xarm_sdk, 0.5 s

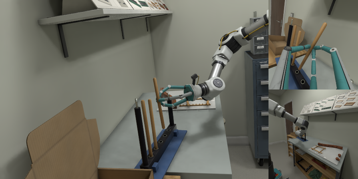R 716 -19 225, 91 42 2, 42 -89 -20, 7, tips 0 -17 199, 5 4 199, -3 4 200. Base. Camera 689 1027 560, 12 -96 -25, -99 -8 -14
arm.set_servo_cartesian([715.6, -19.1, 225.0, -85.4, -78.1, -69.4])
arm.set_gripper_position(33)
arm.move_thumb(0.0, -17.5, 199.4)
arm.move_index(5.2, 3.9, 199.2)
arm.move_middle(-3.3, 4.1, 199.5)
base.move(0.0, 0.0, 0.0)

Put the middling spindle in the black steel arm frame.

arm.set_servo_cartesian([727.8, 22.4, 191.1, 57.9, -89.7, -207.5])
arm.set_gripper_position(21)
arm.move_thumb(0.0, -5.2, 195.9)
arm.move_index(-7.7, -4.7, 193.2)
arm.move_middle(10.4, -5.7, 193.0)
base.move(0.1, 0.0, 0.0)
